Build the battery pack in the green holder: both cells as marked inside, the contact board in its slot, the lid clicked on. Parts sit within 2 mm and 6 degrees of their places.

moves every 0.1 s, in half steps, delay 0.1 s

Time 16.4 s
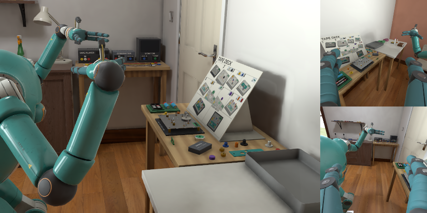C516 R456544513473507596595490528126t500425646i512574647m488574647e441607443 L426538648575507434434500425126t500575645i512426647m488426647e342596682

hold
B501501499
B503504497
B505509494
B508514491
B511518488
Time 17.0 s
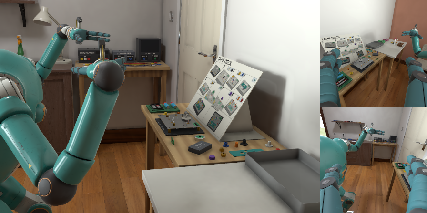C516 R457544514474507596596490527126t500425646i512574647m488574647e440607445 L428538649574507433433500426126t500575645i512426647m488426647e346596686

B513521485
B515525483
B518528480
B520531478
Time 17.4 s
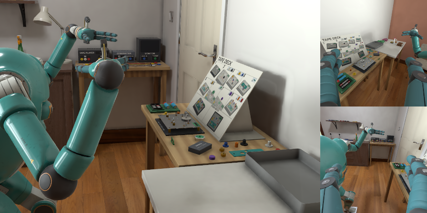C516 R458544521479507597597490522126t500425646i512574647m488574647e439607453 L437538657571507430430500429126t500575645i512426647m488426647e357596698

B521533477
B521535476
B522536475
B523536475
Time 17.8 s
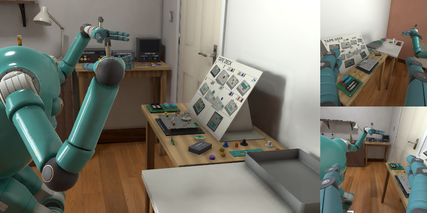C516 R462544530486507599598490515126t500425646i512574647m488574647e437607464 L450538667565507425425500434126t500575645i512426647m488426647e374596714

B524537474
B523537474
B523536475
B522534476
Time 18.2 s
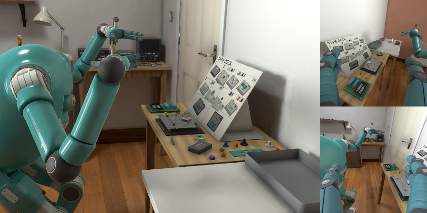C516 R467544540494507600599490507126t500425646i512574647m488574647e437607475 L466538678559507420420500441126t500575645i512426647m488426647e393596730

B520532477
B519530479
B517528481
B515524483
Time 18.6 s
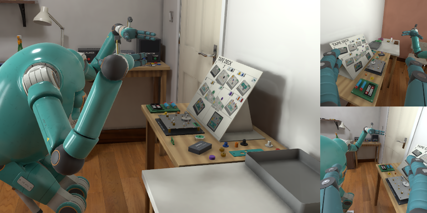C516 R471544548500507600599490500126t500425646i512574647m488574647e437607485 L480538685554507416416500446126t500575645i512426647m488426647e410596742

B513521486
B510517489
B507513491
B505508494
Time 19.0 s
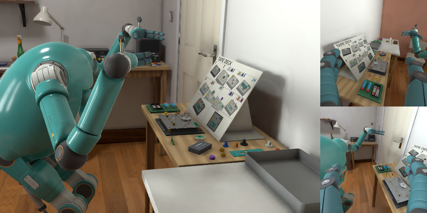C516 R475544553504507600599490496126t500425646i512574647m488574647e438607491 L489538690550507414414500450126t500575645i512426647m488426647e420596749

B503504497
hold
hold
hold
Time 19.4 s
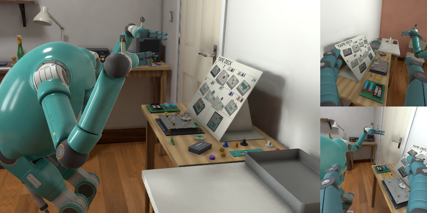C516 R475544553505507600599490496126t500425646i512574647m488574647e438607492 L490538690549507413413500450126t500575645i512426647m488426647e422596750

hold
hold
R503506511497502503500t500506500i500494500m500494500
R508512524493504504500t500512500i500488500m500488500
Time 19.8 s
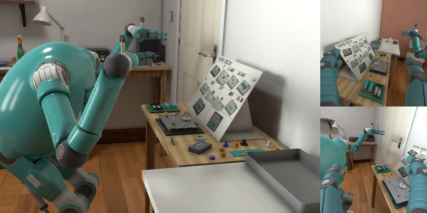C516 R475545554506508600599491495126t500426646i512572647m488572647e438607491 L490538690550507413413500450126t500575645i512426647m488426647e422596750

R514518541486508509500
R520526555482512513500t500510499i500490499m500490499
R525534573479518516500t500507500i500489500m500489500
R529540586475520518500t500506500i500489500m500489500
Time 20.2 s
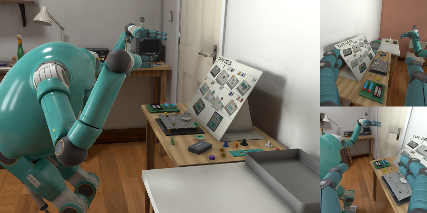C516 R480551566513522597599499487101t500440646i512558647m488558647e438602489 L490538690550507413413500450126t500575645i512426647m488426647e422596750

R532544597471524519500t500505500i500488500m500488500
R534548601471526522500t500506500i500489500m500489500
R534548601472526521500t500507500i500496500m500496500
R534546598474528519500t500508500i500496500m500496500e577412523
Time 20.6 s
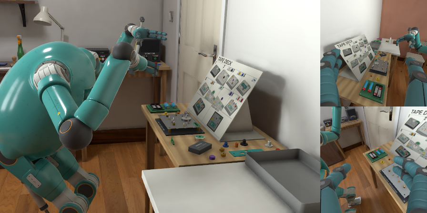C516 R487562587524545586595509469082t500447646i512546647m488546647e446583486 L490538690550507413413500450126t500575645i512426647m488426647e422596750

R535546599475530518500t500509500e601430557
R535548602474532516500t500504500i500493500m500493500e617446586
R535548605474532516500t500499500i500499500m500499500
R535548605474534516500t500502500
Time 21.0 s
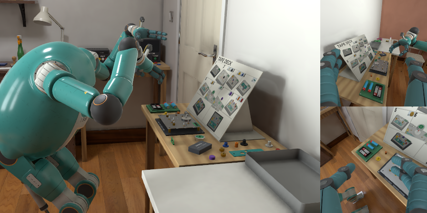C516 R495573609535564568583512446072t500453646i512542647m488542647e470571503 L490538690550507413413500450126t500575645i512426647m488426647e422596750

R535548605475534515500t500513499i500492499m500492499
R535548605473536513500t500502500i500501500m500501500
R535550608475536512500t500499500
R535550608475536509500t500495500
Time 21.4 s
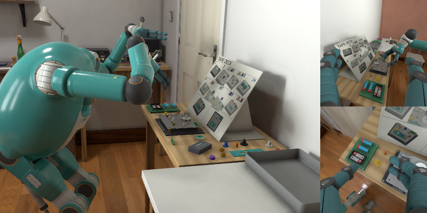C516 R504584631542579545565508425067t500457646i512541647m488541647e487564535 L490538690550507413413500450126t500575645i512426647m488426647e422596750

R534550604476536508500
R532546600478536506500
R526540586480532506500
R522534570483524503500
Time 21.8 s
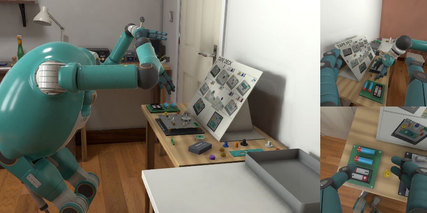C516 R511594651545587519544497410071t500455646i512543647m488543647e489560567 L490538691550507413413500450126t500575645i512426647m488426647e422596750

R517524549490518502500
R511516532493512502500
R505508518
hold
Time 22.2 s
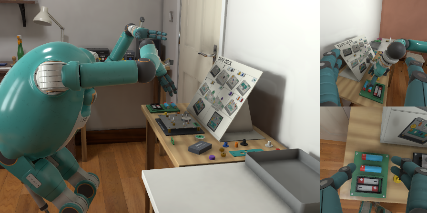C516 R513598658546588509535491407071t500455646i512543647m488543647e486559579 L490538691550507413413500450126t500575645i512426647m488426647e422596750

hold
hold
R499508499
R497516500
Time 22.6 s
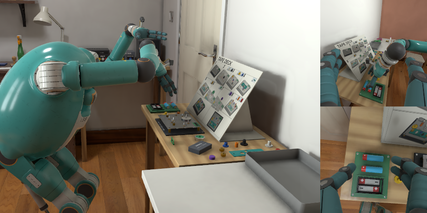C516 R513599658546588509535492407071t500455646i512543647m488543647e486559579 L490538691550507413413500450126t500575645i512426647m488426647e422597750

R494526500
R492534500
R492538500
R493536502
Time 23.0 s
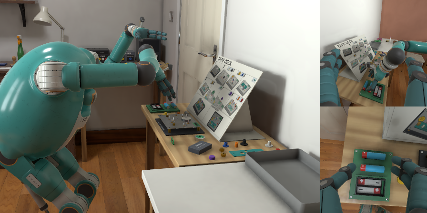C516 R512605658546588509535492407071t500455646i512543647m488543647e486563579 L490538691550507413413500450126t500575645i512426647m488426647e422597750

R496534502500502500500
R499530501
R500522500
R501514499
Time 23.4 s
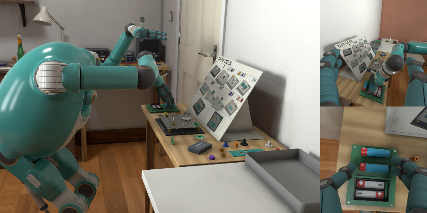C516 R511612659546588509535491407071t500455646i512543647m488543647e486566579 L490538691550507413413500450126t500575645i512426647m488426647e422597750

R500508500
hold
R500500500
hold
Rt500504500i500496500m500496500
Rt500505500i500495500m500495500
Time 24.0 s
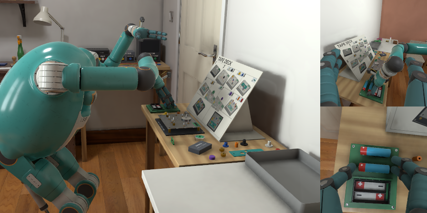C516 R511613658546588509535492407070t500456646i512543647m488543647e486567579 L490538690550507413413500450126t500575645i512426647m488426647e422597750

Rt500505500
Rt500505500i500495500m500495500
Rt500505500i500495500m500495500
Rt500502500i500499500m500498500
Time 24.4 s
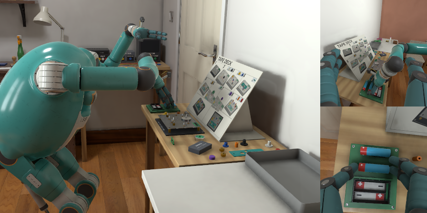C516 R511613658546588509535492407060t500460646i512537647m488539647e486567579 L490538691550507413413500450126t500575645i512426647m488426647e422597750

Rt500505499i500498499m500496499
Ri500498499
R500498500t500506499i500497499m500494499
R500490500i500497500m500493499
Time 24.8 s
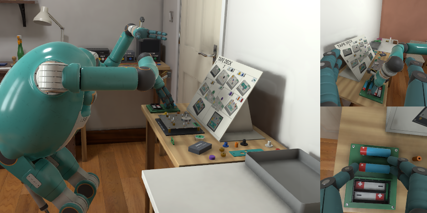C516 R511613658546588509535491407058t500462645i512534646m488540647e486567579 L490538691550507413413500450126t500575645i512426647m488426647e422597750

R497482500m500492499
R486474498
R473470496
R463478495e500498497
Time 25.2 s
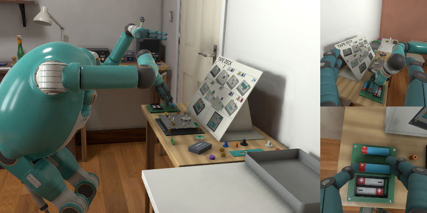C516 R508608658546588509535492407057t500462645i512532646m488539646e486564578 L490538691550507413413500450126t500575645i512426647m488426647e422597750

R460492495501498499500
R469504495
R480510495
R490508499
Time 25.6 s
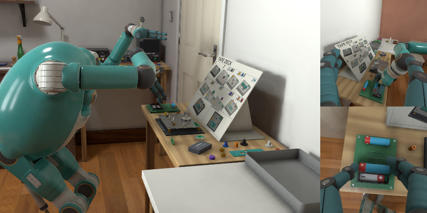C516 R502607657547588510535492407057t500462645i512532646m488539646e486565578 L490538690550507413413500450126t500575645i512426647m488426647e422596750

hold
hold
hold
R501504501500500503500
R501508501
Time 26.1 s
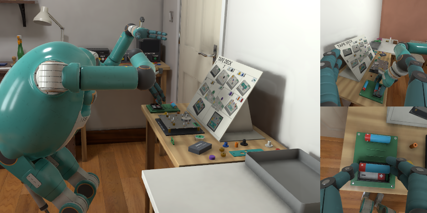C516 R501608657546588510535492407057t500462645i512532646m488539646e486566578 L490538691550507413413500450126t500575645i512426647m488426647e422596750

R501514501
R499516501
R499512501
R500508500
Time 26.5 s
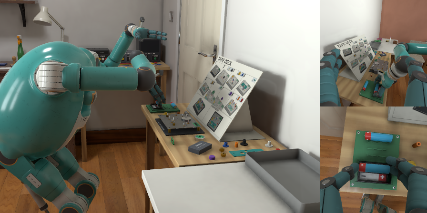C516 R501611657545588510535492407057t500462645i512532646m488539646e486567578 L490538691550507413413500450126t500575645i512426647m488426647e422596750

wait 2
R500502500
hold
Rt500504500m500495500
Rt500501500m500498500
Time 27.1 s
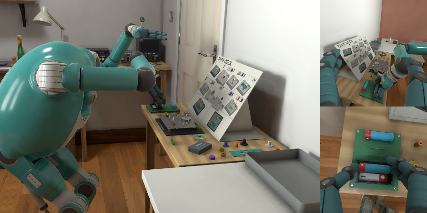C516 R501612657546588510535492407057t500462645i512532646m488539646e486568578 L490538690550507413413500450126t500575645i512426647m488426647e422596750

Rt500499500i500501500m500501500
Rt500498500i500503500m500502500
Rt500497500i500504500m500504500
Rt500496500i500505500m500505500
